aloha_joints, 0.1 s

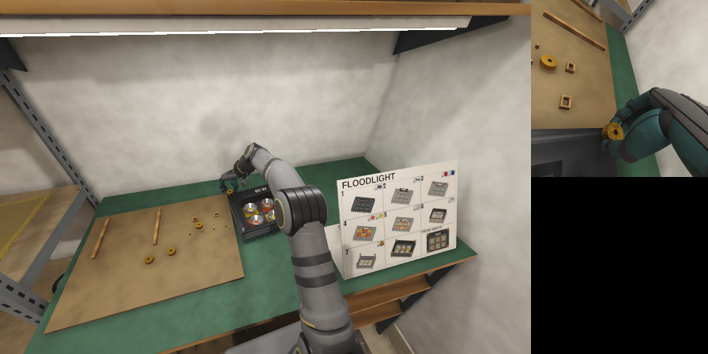R joints 6 44 7 64 32 54 -68, 627 80 79, 0 3 -100, 62 78 2, 18, tips 13 23 104, 18 55 105, 3 53 105. Torso joints 494. Base. Camera 22 132 619, 75 -24 -62, -31 -95 0
[0.108, 0.760, 0.129, 1.108, 0.558, 0.938, -1.186, 0.22, 0.013, 0.023, 0.104, 0.018, 0.055, 0.105, 0.003, 0.053, 0.105, 0.494, 0.000, 0.000, 0.000]

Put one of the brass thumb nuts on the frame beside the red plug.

[0.108, 0.761, 0.130, 1.111, 0.558, 0.934, -1.188, 0.22, 0.013, 0.023, 0.104, 0.018, 0.056, 0.105, 0.003, 0.053, 0.105, 0.494, 0.000, 0.000, 0.000]
